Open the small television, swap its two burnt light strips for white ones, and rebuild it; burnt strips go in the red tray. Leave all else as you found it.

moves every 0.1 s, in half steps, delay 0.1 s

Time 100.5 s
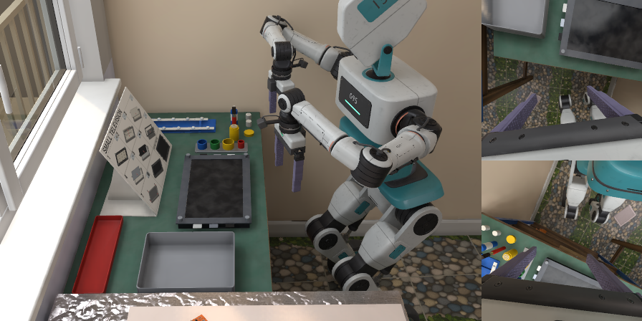C535 R533752668500600500532500405128e530695742 L534754587500600500468500595128e581703531

hold
B505500503
B517500509
B533500517
B546501524
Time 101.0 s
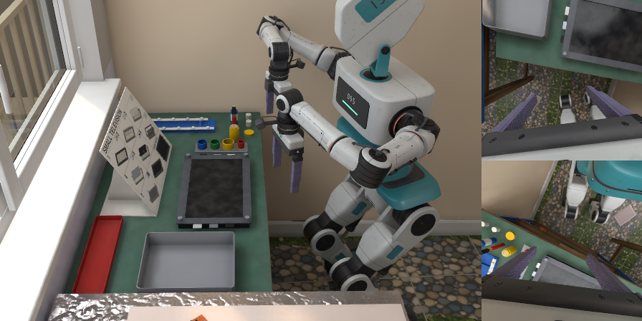C535 R528752664500600500533500406128e526695740 L531753584499600500467500594128e580703530

B552502528
B551502527
B543501523
B530500516
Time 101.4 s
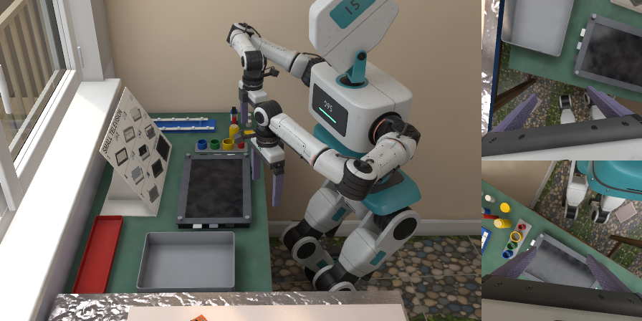C535 R506752648500600500541500409128e498695724 L515754568500600500459500591128e569703519

B513500507
hold
hold
hold
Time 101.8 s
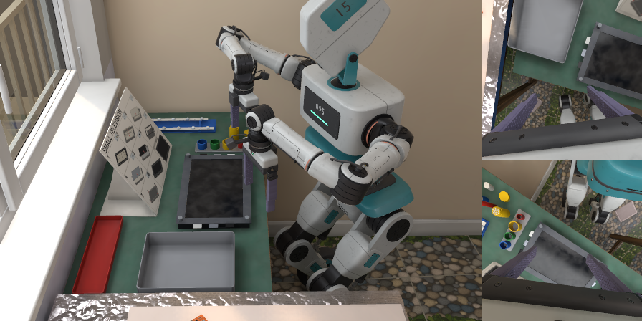C535 R501752644500600500543500410128e489695717 L512753564500600500457500590128e565704515

hold
hold
hold
R500530526501508494460 L460508511499504506460
R502562553503518488460 L419516521497508512460
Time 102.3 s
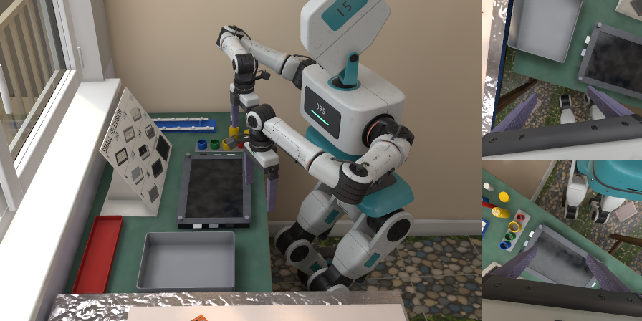C535 R501752644500600500543500410128e489695718 L512754565500600500457500590128e566703515

R503576568505522484460 L400520528494510513460
R505578569505524484500 L396520527495510516500
R505578569505524484460 L391522529496512518460
R506578567505524484460 L391522529495512520460
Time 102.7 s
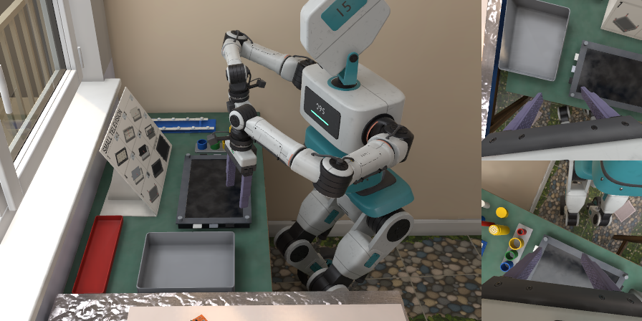C535 R502768658511599502528499404090e494706731 L492757570491600498463499593088e554705524

R504576561505522484463 L391520529493510519465
R503566549505518489500 L391520529495510520500
R501538529503510495500 L391524529495512520500
R500510507501504498500 L396530527495512520500
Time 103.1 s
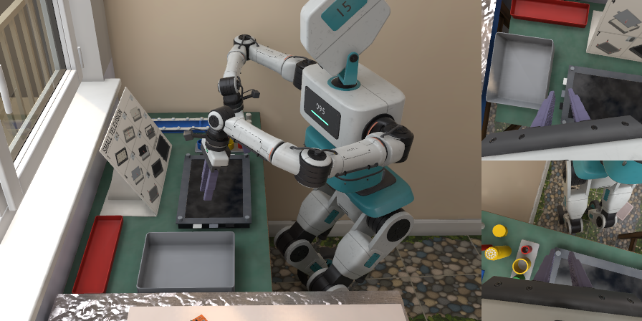C535 R503784671523597502511500401034e503715743 L468762577478597495472498596034e544707537

R500500500 L413550524495512520500
L434574516494512522500
L460586508495512520500
L483584504497510517500
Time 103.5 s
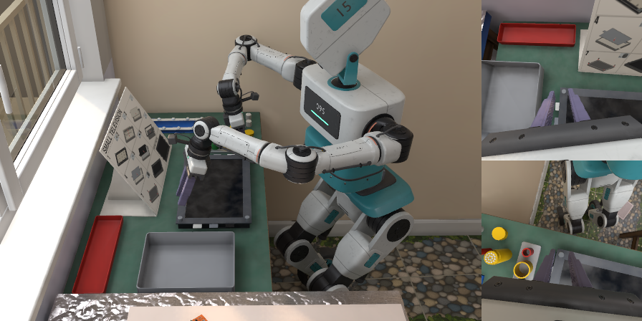C535 R504786672524597502510500400034e504715744 L451771582466594494480499598034e538713547

L496552502498506511500
L500518500
hold
hold
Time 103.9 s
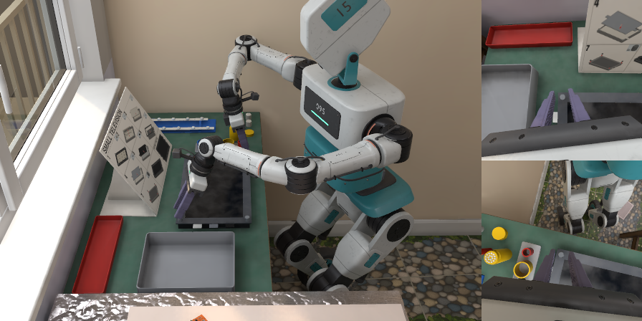C535 R504786672524597502510500400034e504715744 L447785582457590494485500599034e539720545

R500508500 L500508500
R500518500 L500518500
R500528500 L500528500
R500530500e498502496 L500532500
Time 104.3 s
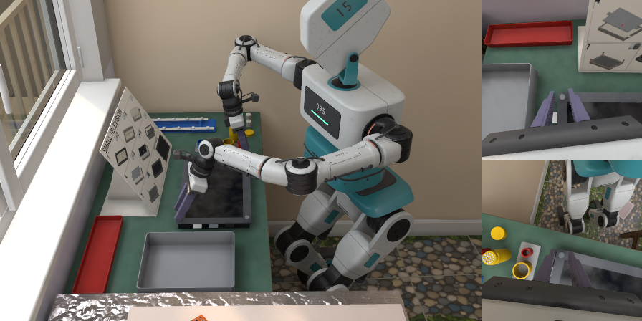C535 R504788672524597502510500400034e504716743 L447787582457590494485500599034e539721545

R500520500e498498499 L500522500
L500508500
hold
hold
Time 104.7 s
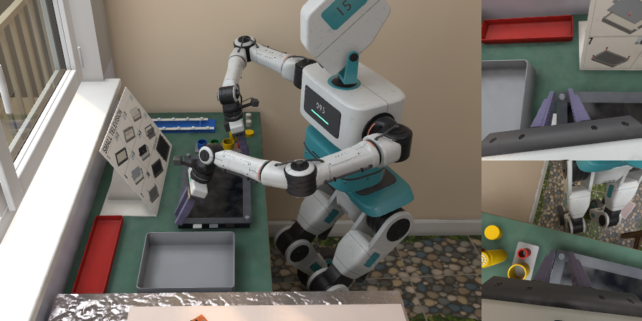C535 R504792672524597502510500400034e503716743 L447791582457590494485500599034e539723545

R500500500500500500466 L500500500500500500466
hold
hold
hold
hold
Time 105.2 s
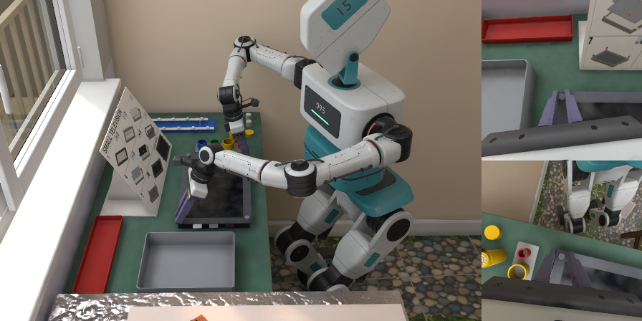C535 R504792672524597502510500400034e503716743 L447792582457590494486500599017e539723545

hold
hold
hold
hold
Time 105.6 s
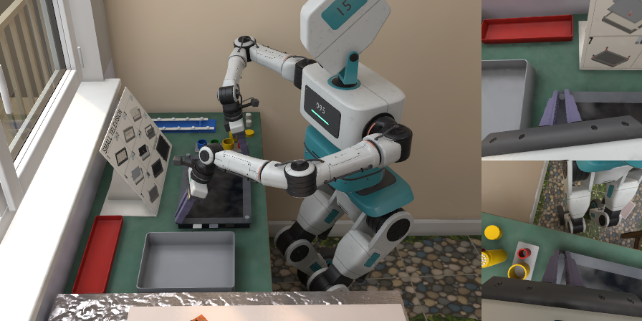C535 R504792672524597502510500400015e503716743 L447792582457590494485500599015e539723545

hold
L500498500
R500494500 L500494500
R500488500 L500486500
R500480500 L500478500
R500480500 L500478500
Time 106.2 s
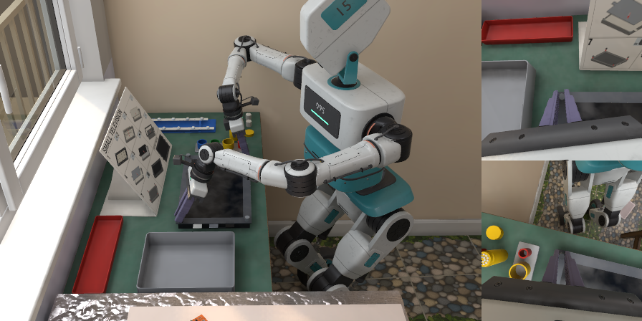C535 R504790672524597502510500400015e504716743 L447790582457590494485500599015e539722545

R500488500 L500490500
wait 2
R500500500
hold
L502500501
hold
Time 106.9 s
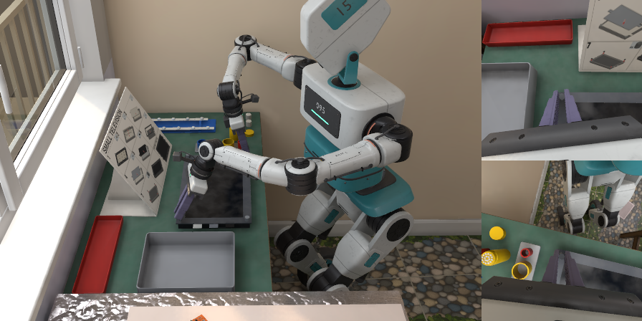C535 R504788672524597502510500400015e504715743 L447788582457590494485500599015e539720545

hold
hold
R526502488 L475502494
R551508478 L452506487
R548528480 L454528488
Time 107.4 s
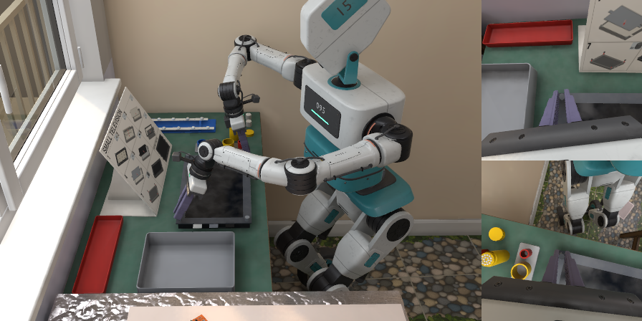C535 R506788671524597502510500400015e503715743 L445788582457590494486500599015e538721546

R533548485 L466550491499500502500
R516550493 L480550495
R506538499 L492538497
R502520501 L500520500
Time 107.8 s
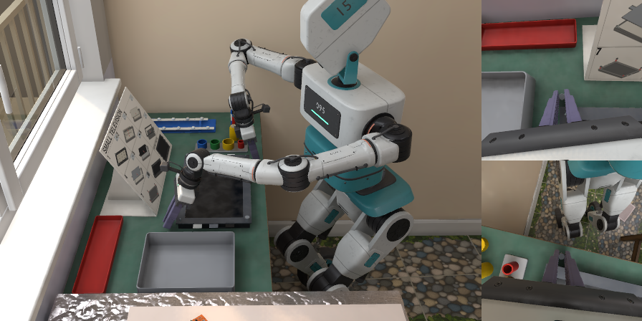C535 R513796668524597503510501400015e500718740 L438795580457590494486500599015e535726555

L500506500
hold
hold
R498500499500500500519 L500500500500500500519
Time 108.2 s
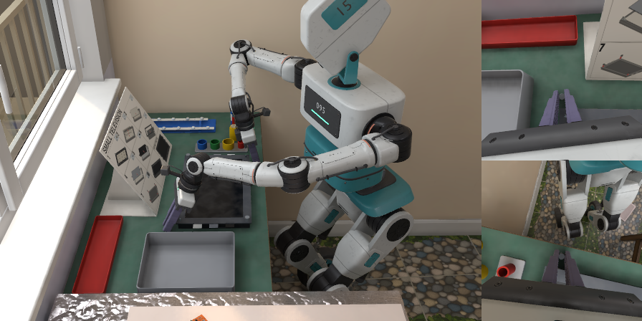C535 R514799668524597502510500400015e500719740 L437799580456590494486500599015e535727555

hold
hold
hold
hold
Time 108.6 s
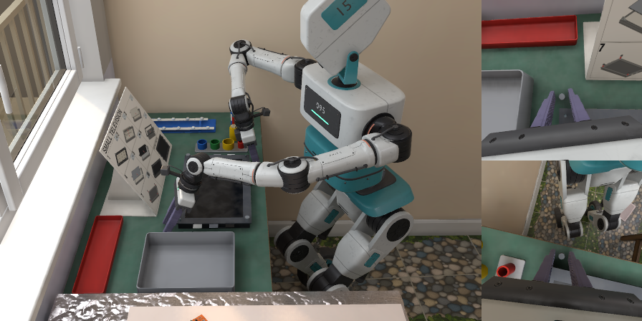C535 R514799667524597502510500400034e500719739 L437799580456590494486500599034e535727555

hold
R500498500 L500498500
R500484500e499490502 L500486500
R497468501e501484506 L504468500
R480450502501504506500e507484507 L522448502501500491500
R454440502501506510500e510478511 L547440503503502480500
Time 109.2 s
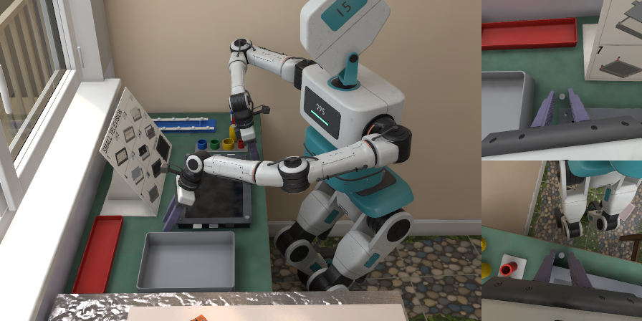C535 R513796668524597502510500400034e500717740 L438795580456590494486500599034e535726554

R425458503500506512500 L577460505504502479500
R402486503499506509500 L600486505504500479500
R391498505499506509500 L609500506504500479500
R390500507500504512500 L611504507504500479500
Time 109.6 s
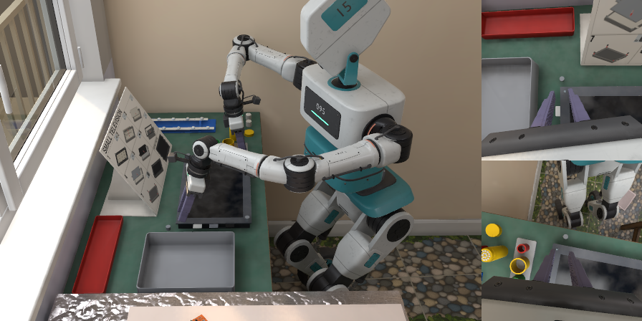C535 R498787668517599501505500400034e501714741 L454786581469595496486500599034e539719545

R391502505502504513500 L613504507504500479500
R391502505500506512500 L613504507504502479500
R388502506500506512500 L613504507502502478500
R391502505500506512500e479494473 L611502507502500478500
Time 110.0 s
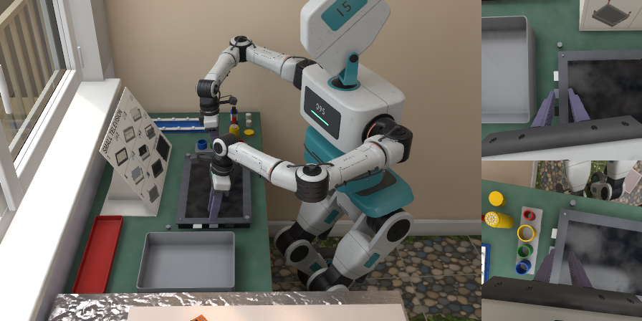C535 R473787670509600500501500400034e499714738 L478787582483598498487500599034e545718533

R396506504500506514500e481490474 L605506506504500479500
R408510504500504514500 L593512506504500479500
R447522502 L556524504
R481534500 L520534503
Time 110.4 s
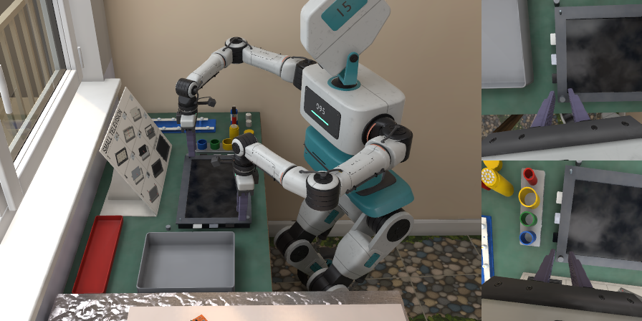C535 R451788672501600500497500400034e494713732 L501788583497600499487500599034e551719526

R496524500 L504526500
R500508500
hold
hold
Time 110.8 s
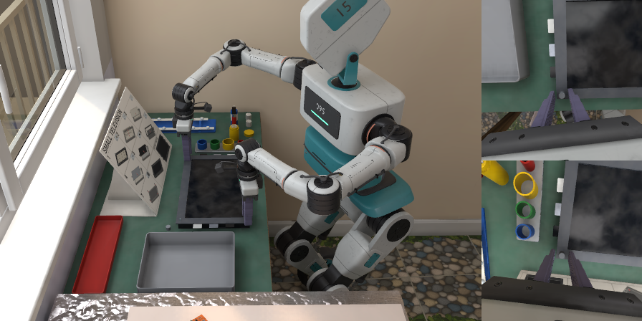C535 R449792672500600500497500400034e493714731 L503793583499600500487500599034e552721525

R500500500500500500466 L500500500500500500466
hold
hold
hold
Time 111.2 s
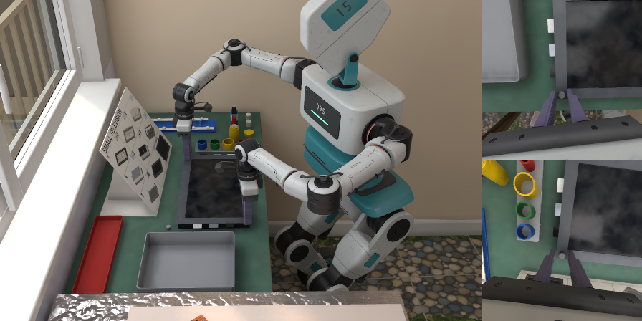C535 R449792672500600500497500400026e493714731 L503793583499600500487500599017e552721526

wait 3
R500494500 L500494500
R500488500 L500488500
R500480500 L500478500
R500476500 L500474500
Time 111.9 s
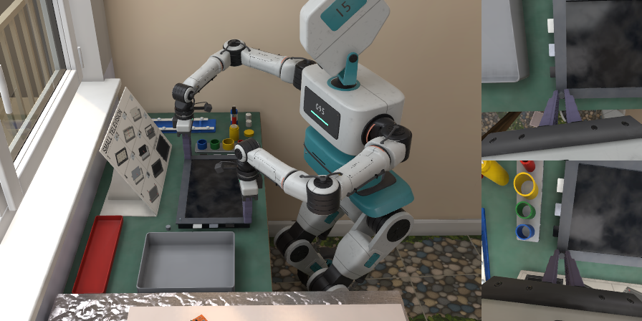C535 R449792672500600500497500400015e493714731 L503792583500600500487500599015e552721526

R500488500 L500488500
hold
hold
L500500500
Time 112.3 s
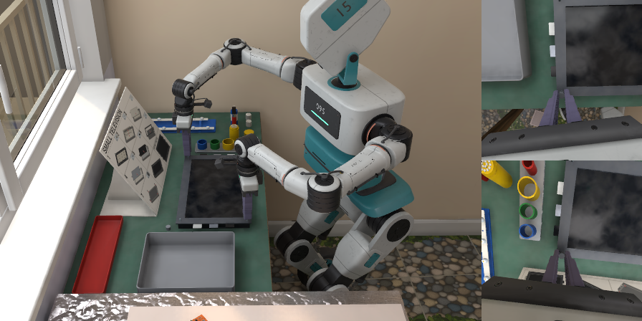C535 R449789672500600500497500400015e494713731 L503789583499600500487500599015e552719525

R497500498 L500500493
R477498481 L495496459
R457502464 L488498424
R455528463 L486528421
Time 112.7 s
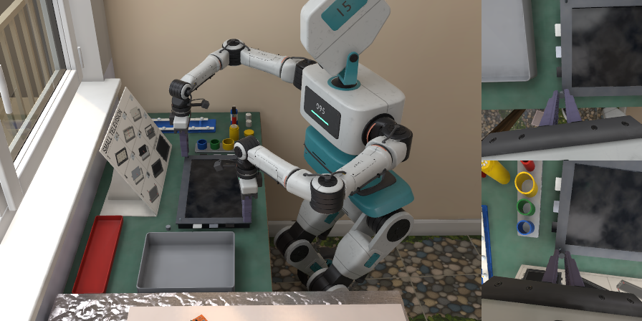C535 R445788669500600500497500400015e492713729 L502788577499600499487500599015e553719524

R465554473 L491558435
R480556487 L494556464
R495540497 L497540489
R500520500 L500520500
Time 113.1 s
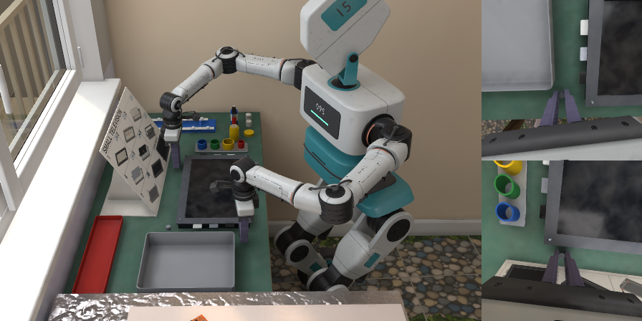C535 R439797664501600501497501400015e487717720 L500797565500600500487500599015e559723519

R500506500 L502506501500500500500
hold
hold
R500502500500500500524 L500500500500500500519
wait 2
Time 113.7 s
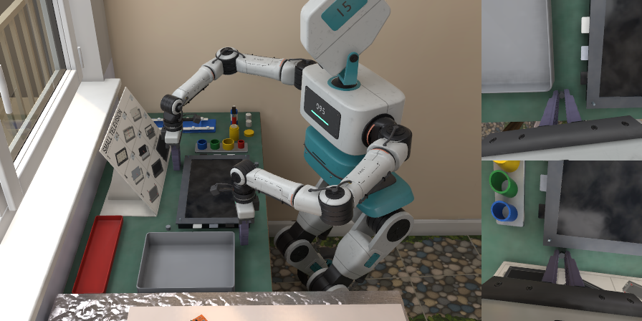C535 R439800664500600500497500400015e487718720 L500800565499600500487500599015e559724519

hold
hold
hold
R500490500 L500492500
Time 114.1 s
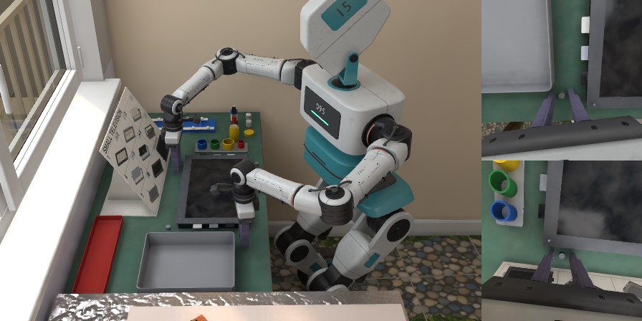C535 R439800664500600500497500400039e487718720 L500800565500600500487500599034e559725519

R500476500 L500480500
R500462496500508500500 L500460500502500501500
R503450488500522500500 L501438506507498504500
R509452470500532500500 L505442510514494508500
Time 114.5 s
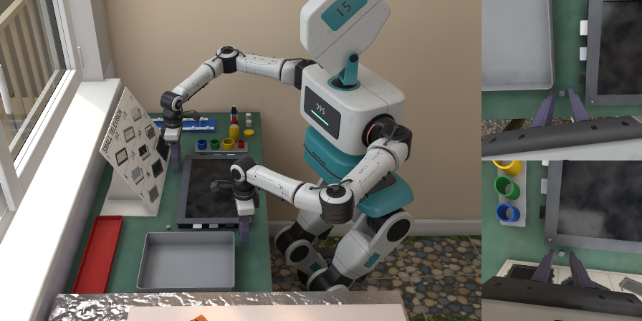C535 R439795664500600500494500400039e487716720 L500795565499600500487500599034e559722518

R515468448500534500500e489482472 L509468512520488513500
R520486433500536500500e485486460 L509490515527486514500
R524496423500536500500e482494449 L511494516530486516500
R524498419500536500500e484494446 L512492519529486518500
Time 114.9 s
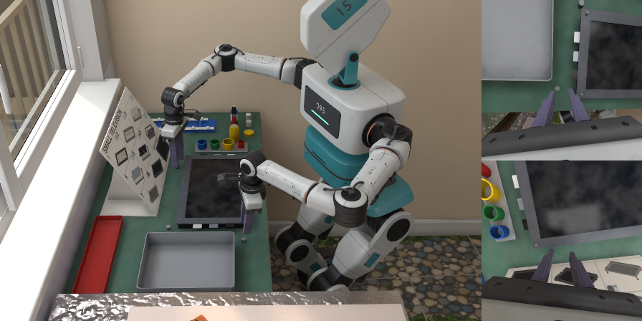C535 R442788654500600500468500405039e485712715 L502787568490598515480484597034e568721512

R523498418500538500500 L511492516527486517500
R523500418498538499500 L511492516527486517500
R524502419498536499500 L509490515529486518500
R524502419499536502500 L509490515529486518500
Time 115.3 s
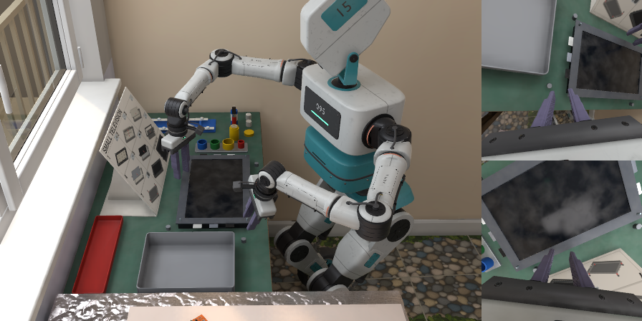C535 R447787635500600501443501418039e481712701 L504785572474591533474460588034e582726506

R525500417499536502500 L510490514527486517500
R525500417500536500500 L512490515527488517500
R523500418500536500500 L511488516529488518500
R523500418497536501500 L509490520529488518500
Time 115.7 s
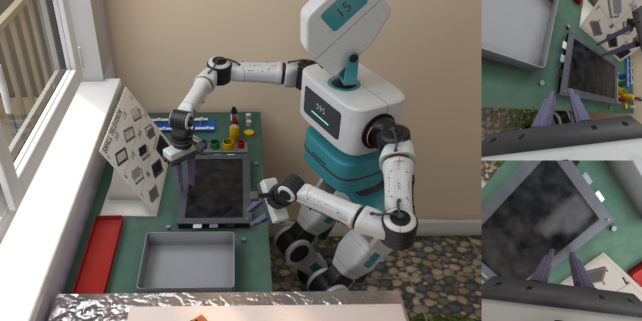C535 R451788619500600501425501434039e480712685 L506783575461580546472442576034e598730502

R524500419497536501500 L507492523529490518500
R524500419499536502500 L506496528528492520500
R524500419499538502500 L505498529528492520500
R523500418500538500500 L505498534530494521500
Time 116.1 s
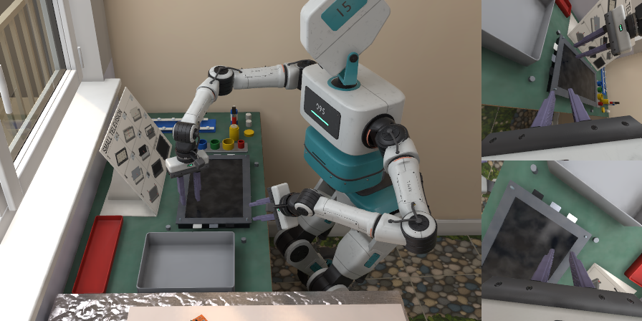C535 R457788598500600500408500462039e482713668 L508781580445559559476421557034e610733502

R523500418500536500500 L506498536530496521500
R521504428499532502500 L503500533528496520500
R515510448499526502500 L502500527523496516500
R510516464499522502500 L503500525518496516500
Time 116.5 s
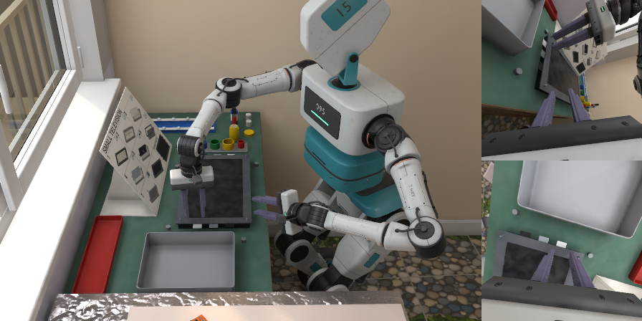C535 R462788581501600501401501489039e489715650 L510781588435535568487408536034e616740504

R506512478499514502500 L504496528518498516500e535582543
R501504491 L502496523516498512500e545596561
L503498518514498511500e548602579
L504504509511496509500e543584578
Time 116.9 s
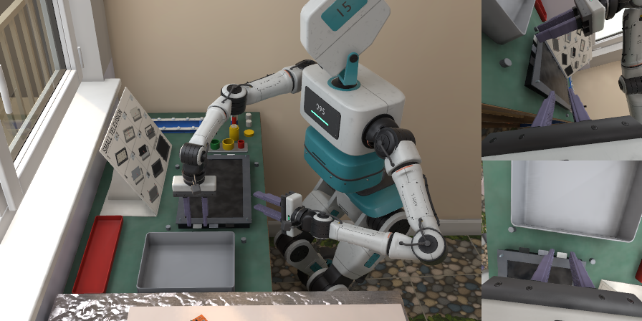C535 R463790575500600501400500500039e492716644 L510780593431519570497403523034e624757513

Le524544545
hold
hold
hold
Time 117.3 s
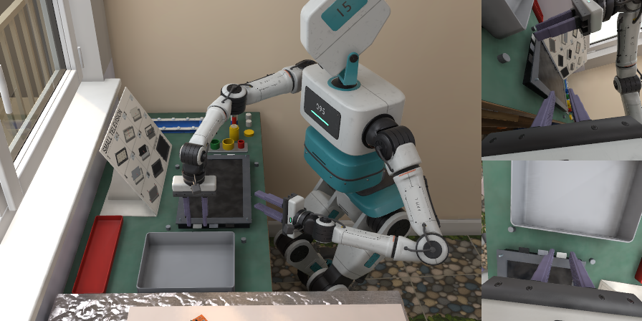C535 R463790575500600501400500499039e492716644 L511780594429513569500402518034e630768523

R498514499498502499500 L500500500503500499486
R497530501
R499534502 L500502500500500500500
R500528500 L500500500
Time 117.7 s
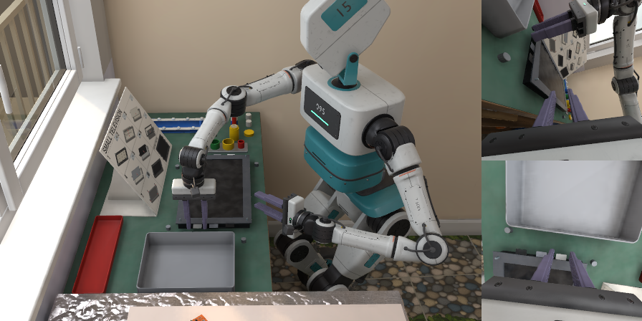C535 R463794576501600500400501500039e492718644 L511780594429512570500401517021e630768524

R500516500
R500506500
hold
hold
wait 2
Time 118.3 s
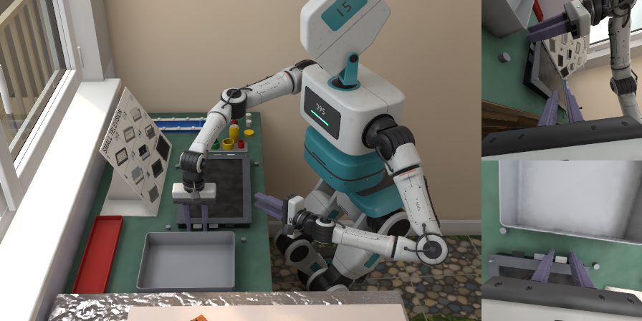C535 R463797575500600500400500500039e493720644 L511780594429512570500402517020e630768524

R500500500500500500461
hold
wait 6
R500496500
R500490500497500501500
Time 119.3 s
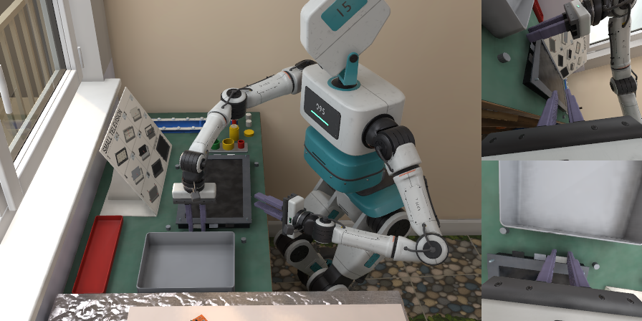C535 R463797575500600500400500500027e493720644 L511780594429512570500402517020e630768524

R500480500494500501500
R500474500493500500500
R498470499491500499500
R500464500491500499500
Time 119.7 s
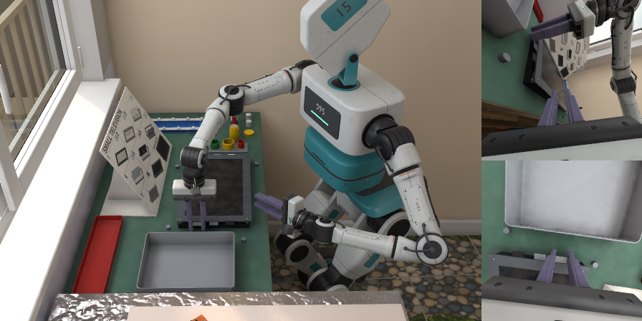C535 R463794575500600496400500500027e490718648 L511780594429512570500402517020e630768524

R500462500490500501500
R501464503490500501500
R501466503491500499500e488480528
R501470503491500499500e489482526
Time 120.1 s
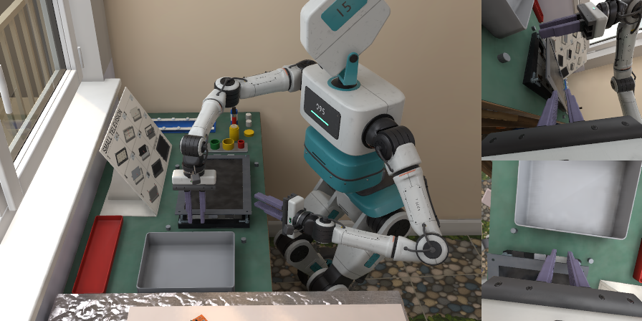C535 R463787576500599489400500500027e487714655 L511780594429512570500402517020e630768524

R501474503493500500500e491484518 L495502504
R499480502496500500500 L485502512e486516510
R499486502497500501500 L475504522e473526516
L465506535
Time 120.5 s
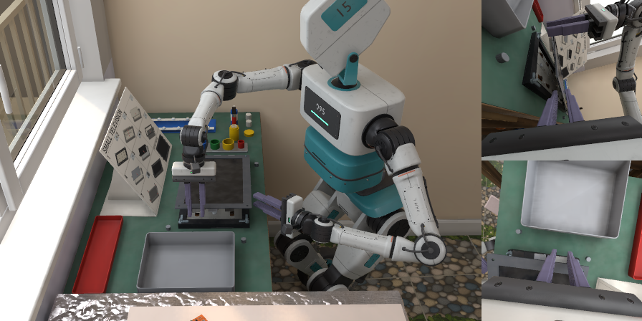C535 R463781576500599483400500500027e485711659 L509781595429512570500402517020e628770525

L458508542
R500498500 L455508543
L455508543
L455506543
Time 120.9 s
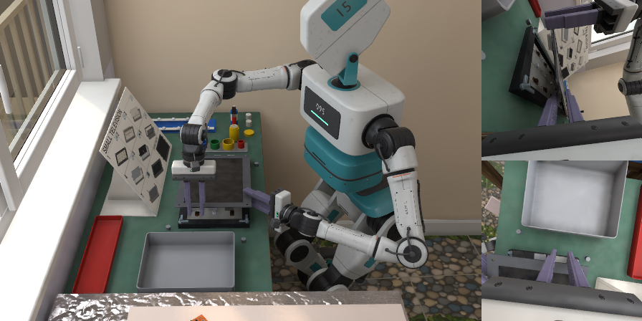C535 R463781576500598482400500500027e484711660 L500782604429512570500401517020e617776528

L467506531e456506506
L485504512e479498496
L499500502
hold
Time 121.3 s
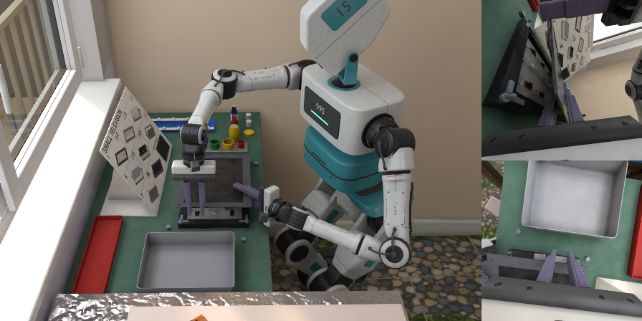C535 R463781576500598482400500500027e484711660 L493783611429512570500402517020e608778530

hold
L500500500500500500480
hold
hold
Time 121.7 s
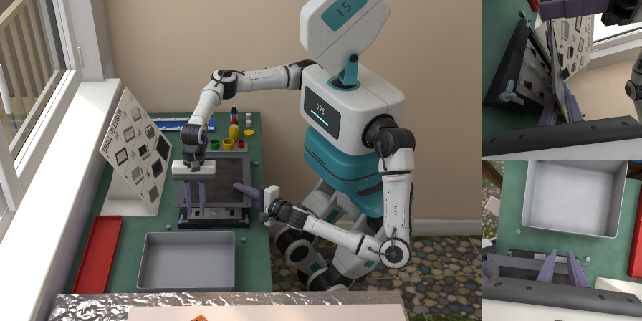C535 R463781576500598482400500500027e484711660 L493783611429512570500402517020e608778530

hold
L500500500
hold
hold
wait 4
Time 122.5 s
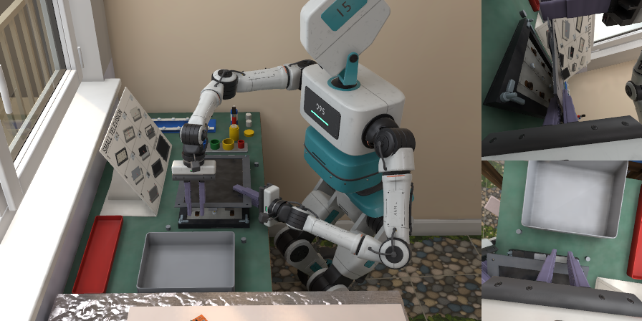C535 R463781576500598483400500500027e485711660 L493783611429512570500401517006e608778530

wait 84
R500500500498500499512
hold
R500498500500500500500
R502498501
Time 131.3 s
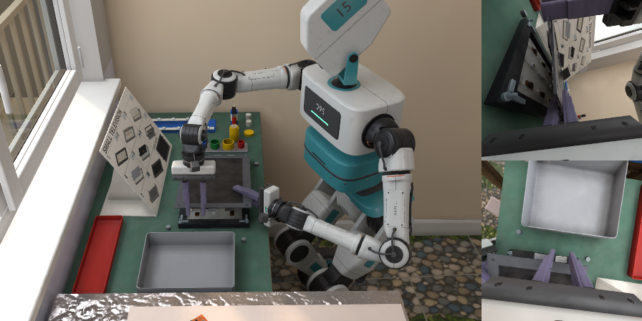C535 R463781576500598482400500500039e484711660 L493784611429513570499401517007e608778530

R502490501
R500464500
R501436506 L500494500
R505420522504500500500 L500492500501500506500
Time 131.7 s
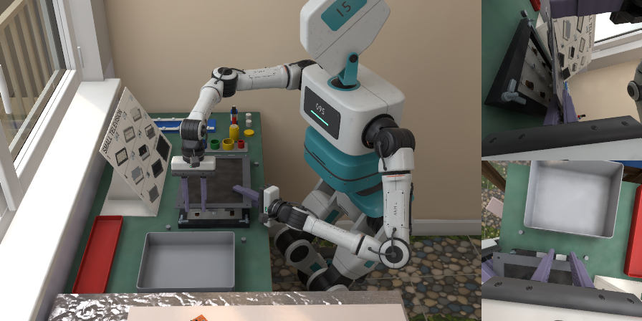C535 R463775576500598482400500500039e485709660 L493784611429513570499401517007e608778530

R509426546510500499500 L500490500503500507500
R515452575510500499500 L500486500
R518480596509500501500 L500482500504500505500
R519494606507500500500 L498480499507500504500
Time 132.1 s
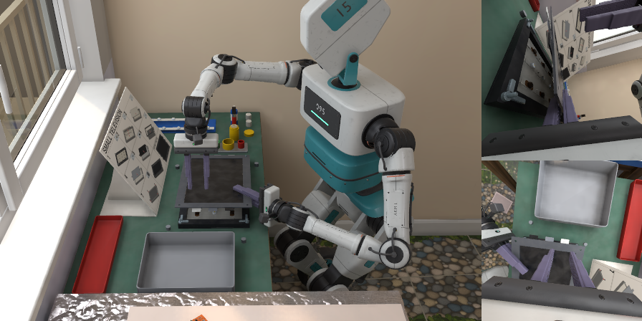C535 R466762589499599488400499500039e484701668 L493783611429512570500401517007e608778530

R524500606508500498500 L499476497
R524502606508500498500 L498476499507500504500
R521502607510500499500 L499470497
R521502607511500497500 L499452497
